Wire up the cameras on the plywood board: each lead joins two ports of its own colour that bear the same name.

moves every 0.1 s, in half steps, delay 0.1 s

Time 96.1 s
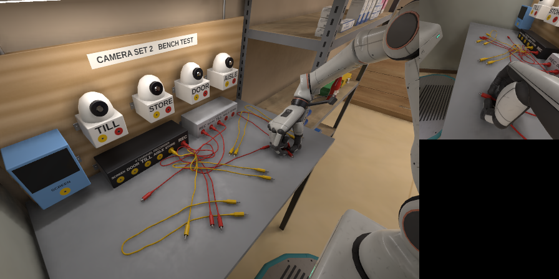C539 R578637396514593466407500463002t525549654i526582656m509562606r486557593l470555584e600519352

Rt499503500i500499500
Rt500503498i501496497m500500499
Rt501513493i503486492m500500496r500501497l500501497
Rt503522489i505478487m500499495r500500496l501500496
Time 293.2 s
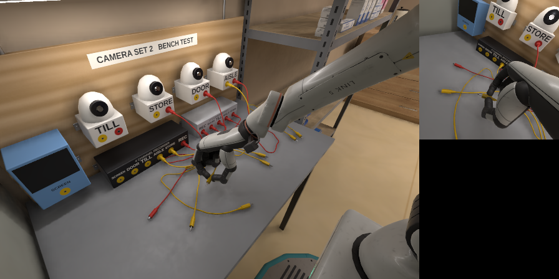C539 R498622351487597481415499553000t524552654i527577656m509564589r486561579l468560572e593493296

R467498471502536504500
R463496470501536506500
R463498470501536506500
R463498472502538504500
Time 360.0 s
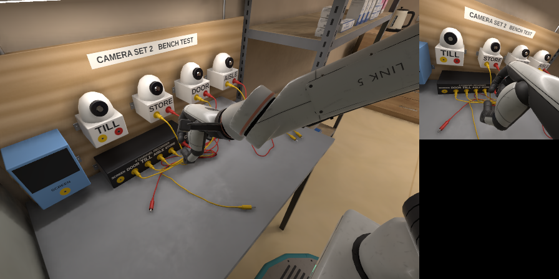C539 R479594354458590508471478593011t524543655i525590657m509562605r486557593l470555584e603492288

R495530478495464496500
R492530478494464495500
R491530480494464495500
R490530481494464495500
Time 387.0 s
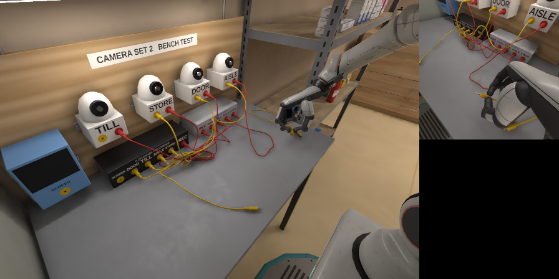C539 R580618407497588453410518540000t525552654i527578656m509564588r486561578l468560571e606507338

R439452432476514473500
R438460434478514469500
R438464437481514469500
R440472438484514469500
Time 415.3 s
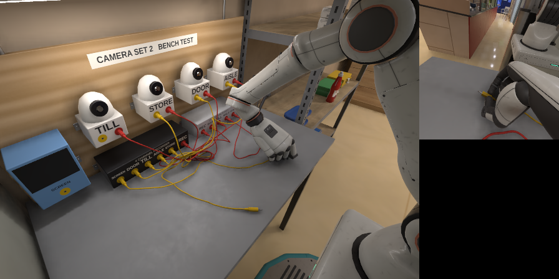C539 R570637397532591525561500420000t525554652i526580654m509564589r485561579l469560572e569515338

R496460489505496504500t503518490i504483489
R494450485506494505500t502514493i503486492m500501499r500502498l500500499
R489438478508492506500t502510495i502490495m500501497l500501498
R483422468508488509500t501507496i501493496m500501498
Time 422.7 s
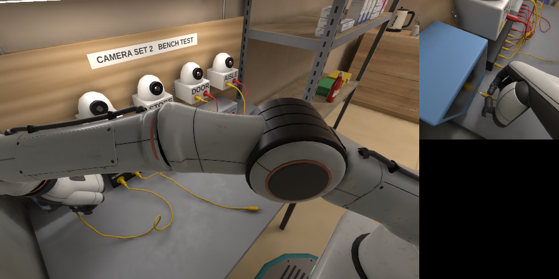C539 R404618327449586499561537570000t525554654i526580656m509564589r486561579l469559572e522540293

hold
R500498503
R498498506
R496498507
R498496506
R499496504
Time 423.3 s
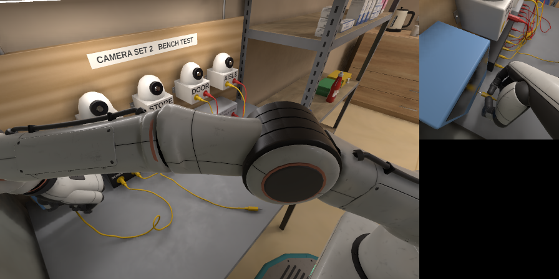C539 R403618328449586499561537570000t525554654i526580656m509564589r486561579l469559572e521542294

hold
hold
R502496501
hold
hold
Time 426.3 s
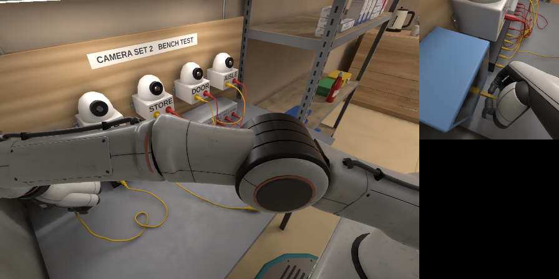C539 R402618329446584505565537566003t523551653i525586656m509564590r486561579l469559572e520544293

Rt501498501m500500509r500499505l501499504
Ri500499500m500499508r500499509l501499507
Rm500498505
Rt500504500i500498500m500500504r500500506l501500505
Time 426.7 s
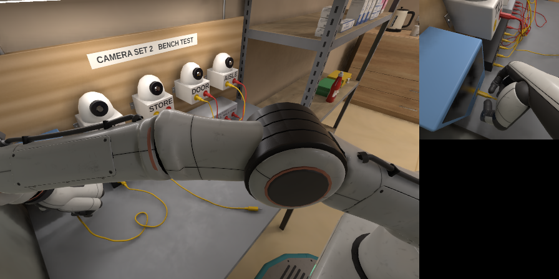C539 R403619328445583507565538566009t524545655i525588656m509562602r486557588l469556579e522541292

R503498500502500501500t500505500i500495500
hold
R503496500t500503500i501495500
Rt500502500i501495500
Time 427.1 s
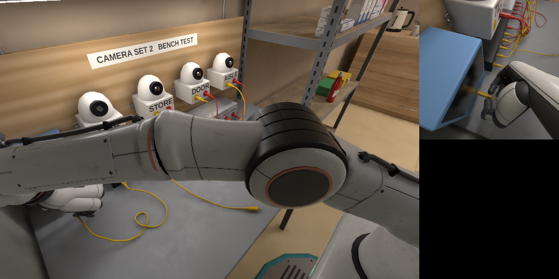C539 R403619328445583507565537566003t524549655i525585657m509562605r486557594l470556584e522541292

Rt500503500i501495500
Rt500503500i500495500
Rt500504500i499500500
Rt501504497i501495497m500500499r500500499
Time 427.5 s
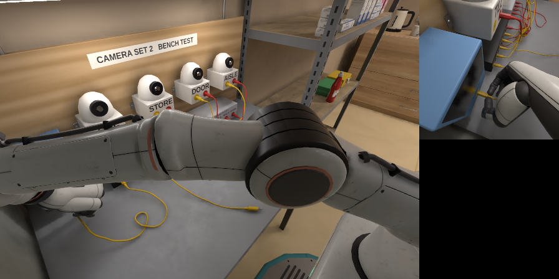C539 R403619328445583507565537566000t524552655i526580657m509562605r486558594l470556584e522541292

Rt502513492i503486491m500500496r500500496l500500497
Rt503521487i505478486m500499495l501500496
Rt503523487i505477486m500500495r500500496l501501496
Rt503518491i504482490m500500495r500500496l501501496
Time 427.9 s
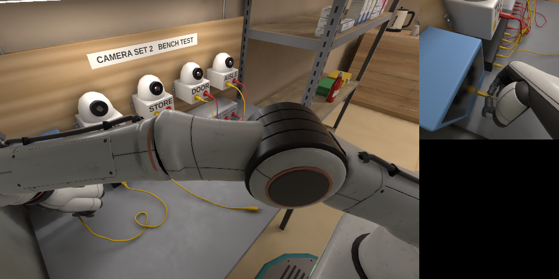C539 R403619328445583507565537566000t525555653i526577655m509562602r486557591l470556581e522541292

Rt502514493i503486493m500500496r500500496
Rt501512494i502488494m500500496r500501496l500501497
Rt502515493i502485492m500500496r499501496l500501497
Rt502518491i502483490m500500496r499501496l500501497
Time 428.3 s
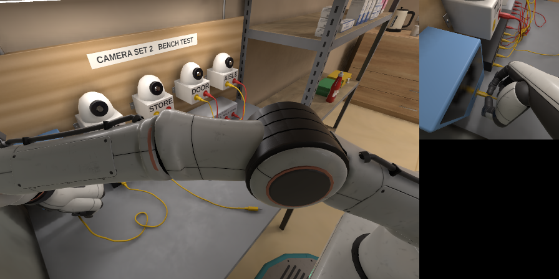C539 R403619328445583507565537566000t525555654i528577656m509562596r486558586l470557577e522541292

Rt503520489i504480488m500500496r500501496l500501497
R502496501498500499500t503524486i505477485m500501496r500501497l500501497
R497494500497502497500t503525485i505476484r500502498l500501498
R494492501498504499500t504525486m500502498
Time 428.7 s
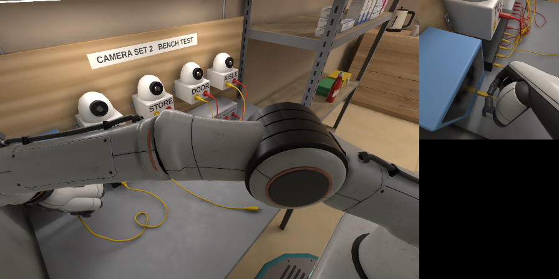C539 R403619328445583507565537566000t525555654i527577656m510562591r486559581l469559573e522541292

R493494502502502501500r499502499
R492494506
R490492510500498500500
R490490510498498499500
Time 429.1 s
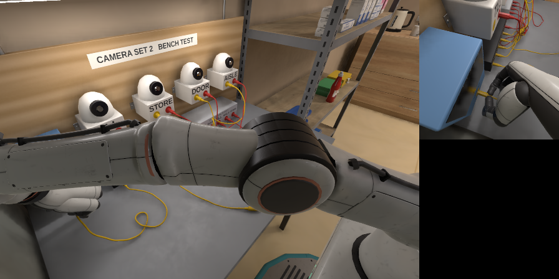C539 R403618327446584508567537564000t524556654i526577656m510564589r486561580l469559572e520545292

R490494510502498501500
R492496509505496504500
hold
R492494509502498501500
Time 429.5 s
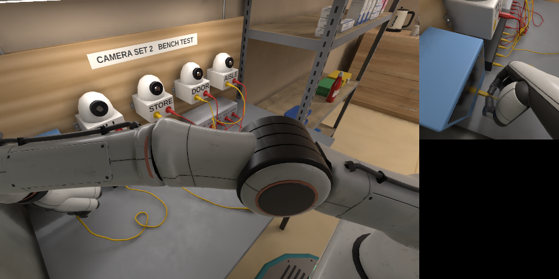C539 R402618328446584508567537564000t524557653i526578656m510565589r485561580l469559572e520545292

hold
hold
R497494503t504522487i505477486m500499501l500500501
R503494500t502510493i502488492m500498506r500498503l501500503
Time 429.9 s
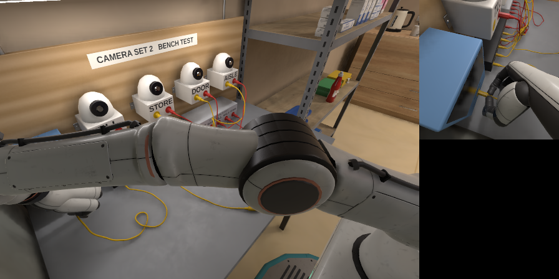C539 R402618328446583508567538564000t524557653i526578656m510565589r485561580l469559572e520545292

Rt501494499i500505499m499498512r500497509l502496506
R504492498t500486502i498514501m499499513l501497506
R516484493500496500500t500485502i498515501r500499505
R532478483501492498500m500499504r500500503l500500502
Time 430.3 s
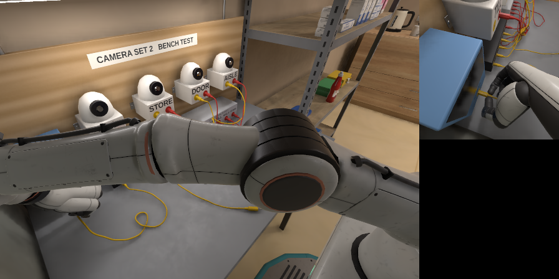C539 R402618328445583508567538564000t525553653i526581655m509562598r486558586l470557577e521543292

R547474474501480498500t500497500i500502500m500500503r500500503l500500502
R555478468503468497500m500500502r500500503l501500502
R558482467503464497500t500501500i500498500r500500503l501500502
R555488468503464497500l501500502
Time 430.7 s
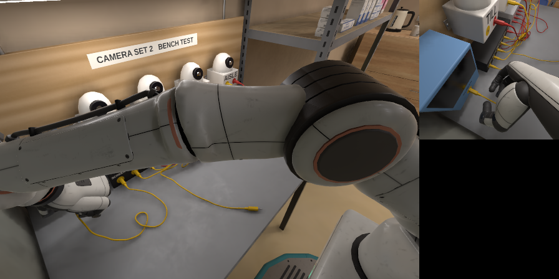C539 R411614322445584501556536574015t524541655i525593656m509561605r486558591l469556581e531526290

R551492472503464497500r500499502l500500502
R550494474503464497500l500500502
R547496477504464495500
R548498480504462498500l501499501
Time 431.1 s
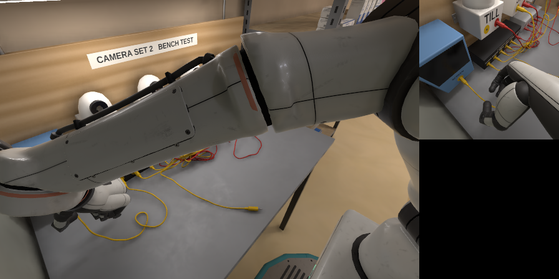C539 R420612315447584490537534587014t524541655i525592656m509561605r486557594l469556583e545512289

R545498483504464498500
R545498486504464498500
R544498490503464500500
R545500493503464500500
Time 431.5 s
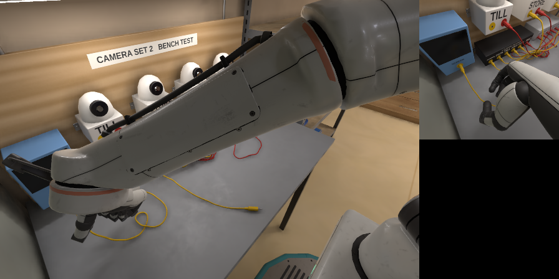C539 R432612310454586477508530595014t524541655i525592656m509561605r486557594l470555585e556504289

R545500496503462500500
R545500498503464500500
R544500503504464501500
R543500504504462501500
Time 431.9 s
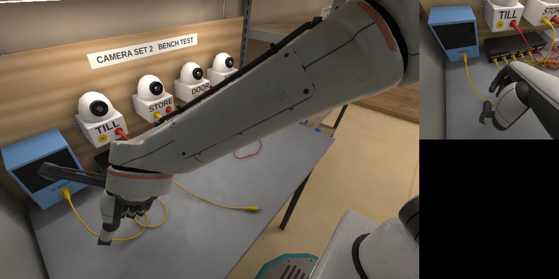C539 R440613308461586468484527595014t524541655i525592656m509561605r486557594l470555585e566499291

R541500507503464500500
R538500508502466501500
R535502508502468501500
R531502510502470501500
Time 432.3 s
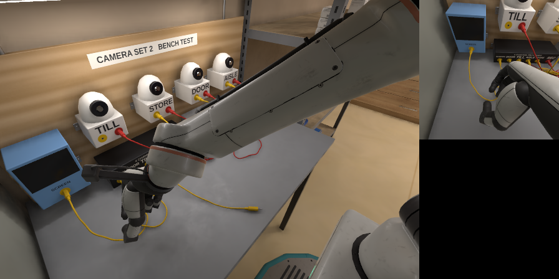C539 R450614309471587461455524586014t524541655i525592656m509561605r486557594l470555585e574496293

R528500510502474501500
R525498510502476501500
R524500509502478501500
R524500509502478501500
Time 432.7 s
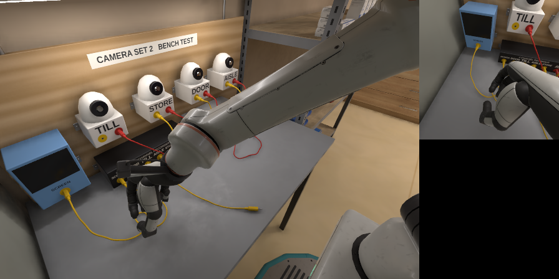C539 R457614310479588457438522575014t524541655i525592656m509561605r486557594l470555585e578495294

R525500507502478501500
R525502510500476503500
R527502512502474504500
R527500512503472503500
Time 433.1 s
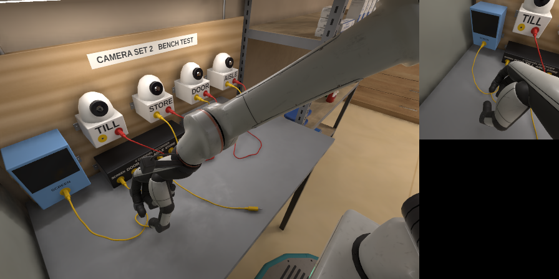C539 R462615312485588455426520564014t524541655i525592656m509561605r486557594l470555585e580495295

R530500514502470501500
R533502517500466503500
R536502516501462506500
R536502516501462506500
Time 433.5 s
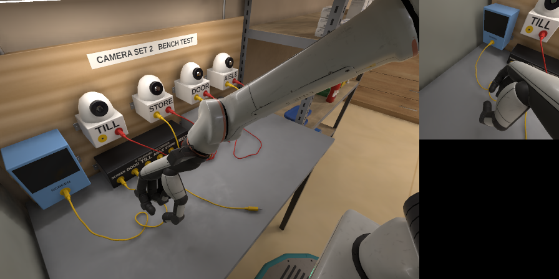C539 R469615315494589454413517546014t524541655i525592656m509561605r486557594l470555585e580495298

R536502519500462503500
R536504519500462503500
R536504519500462503500
R537504518500462503500
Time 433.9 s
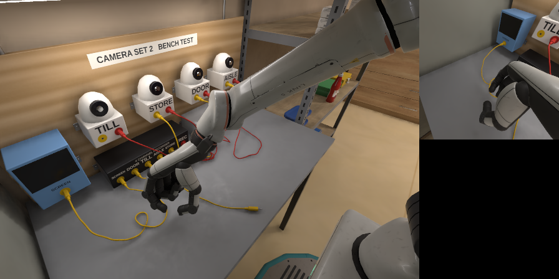C539 R476616319504589455403514519014t524541655i525592656m509561605r486557594l470555585e579496302

R537502518499462504500
R539504519497462503500
R538504520499464502500
R539504519499462502500
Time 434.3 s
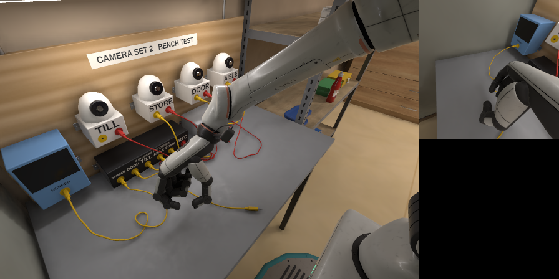C539 R485617323513590457401510491014t524541655i525592656m509561605r486557594l470555585e576498307

R540504517497462503500
R542506519497462503500
R543506520499462502500
R542504521497462500500
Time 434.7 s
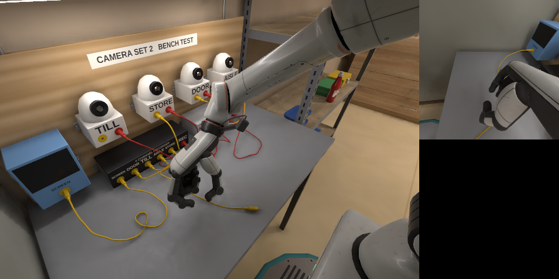C539 R494618327521590462407507463014t524541655i525592656m509561605r486557594l470555585e573500313

R543506520497462500500
R546508520497462500500
R549508519497460500500
R550510521497462500500
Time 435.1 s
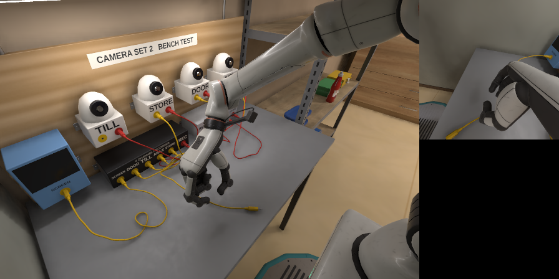C539 R503619332529590468421504439014t524541655i525592656m509561605r486557594l470555585e569504318

R553514523497462500500
R556518523497462500500
R560528518498464499500
R558536514497468497500
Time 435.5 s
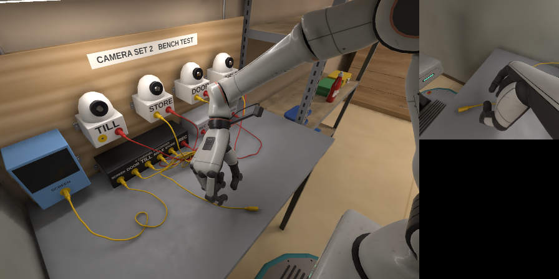C539 R515622337535590475441500419014t524541655i525592656m509561605r486557594l470555585e567506323

R538526508497480497500
R515510504
R504500501503498497500
hold
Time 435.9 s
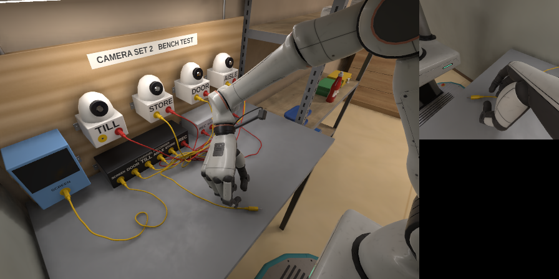C539 R523628339538590479454499411014t524541655i525592656m509561605r486557594l470555585e565509326

hold
hold
hold
R501500498
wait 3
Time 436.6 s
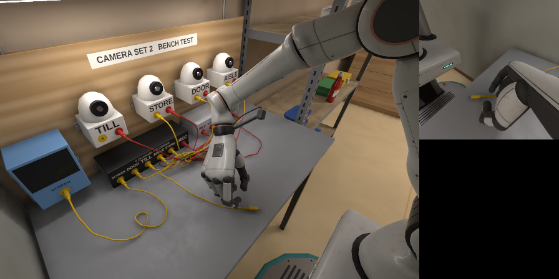C539 R523628339539590480454500411014t524541655i525592656m509561605r486557594l470555585e565509326

R517510488
R533520475
R540522470
R536520475
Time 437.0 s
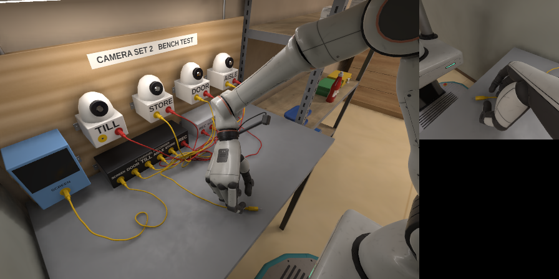C539 R527631336539590480454500411014t524541655i525592656m509561605r486557594l470555585e566508325

R521520484
R508520494
R503520500
R503518500
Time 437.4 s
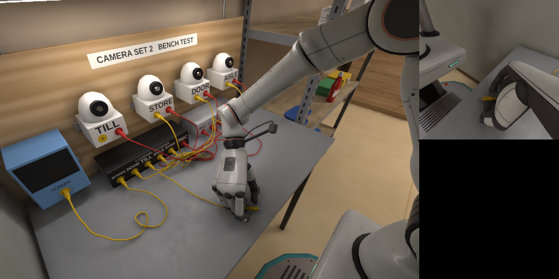C539 R531636333539590480454500411014t524541655i525592656m509561605r486557594l470555585e567507324

R500508500
hold
Ri500500501
hold
Rt499502500i500498501
R503502500t499505500i500496500
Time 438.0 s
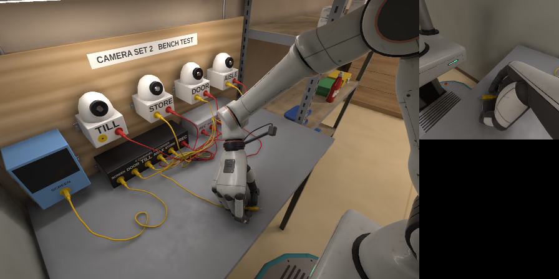C539 R531637333539590480454500411014t525541654i525591656m509561605r486557594l470555585e566508325

hold
Ri500496500
Ri500496501
Rt499502501i500496501
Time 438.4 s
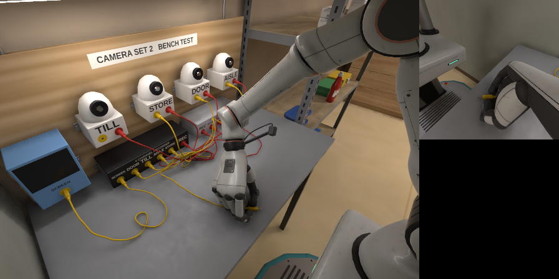C539 R531637333539590480454500411007t525546654i525587656m509561605r486557594l470555585e566508325

Rt499503501i500496501
Rt499504500i500495500
Ri500495500
Rt499503500i500495500
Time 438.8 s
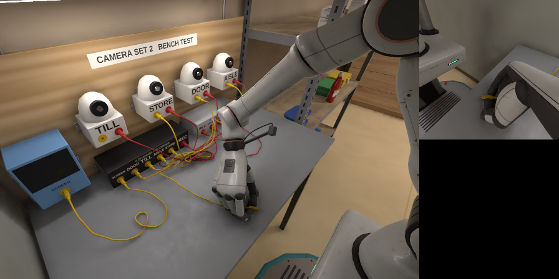C539 R531637333539590480454500411001t525549654i526582657m509561605r486557594l470555585e566508325

Rt499499500i500499500
Rt501508496i502492495m500500498r500501498l500501498
Rt502518491i504483490m500499495r500500496l501500496
Rt503525487i505478486r500500496l501501496
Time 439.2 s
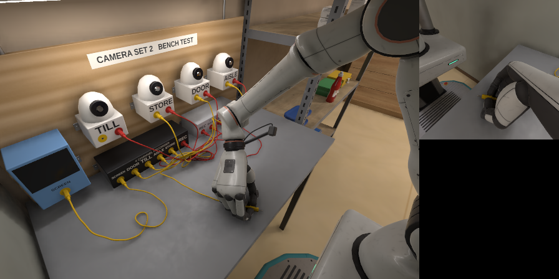C539 R531638333539590480454500411000t525551653i527578655m509561604r486557593l470556583e566508325

R501500498m500500495r500500496l501501496
Rt504526487i499477486m500500495r500500496l501501496
Rm500500496r500501496
Ri505477486m500500496r500501496l500501497
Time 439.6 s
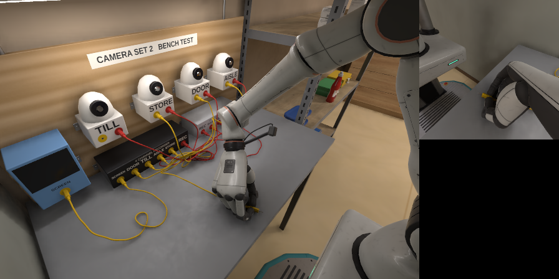C539 R531637333539590480454500411000t524552653i526578655m509561598r486557588l470557578e566508325

Rm500500496r500501496l500501497
Rm500500496r500501496l500501497
Rm500501497r500501497l500501497
hold
